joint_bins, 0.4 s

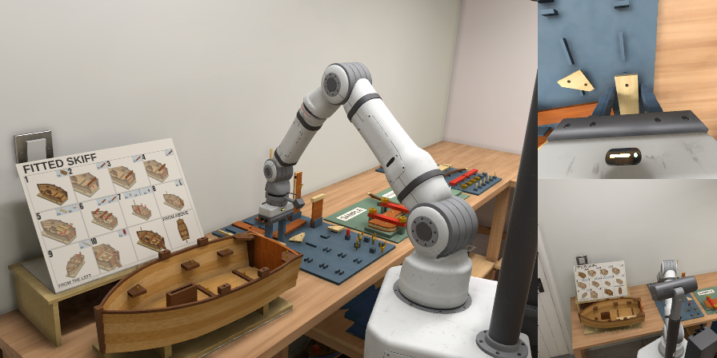R joints 32 45 100 0 35 -13, 531 -293 33, 0 0 -100, 32 95 0, 48. Torso joints 528. Camera 46 1097 698, 33 -89 -30, -93 -36 4

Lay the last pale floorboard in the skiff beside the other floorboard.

128 129 128 128 127 128 112 128
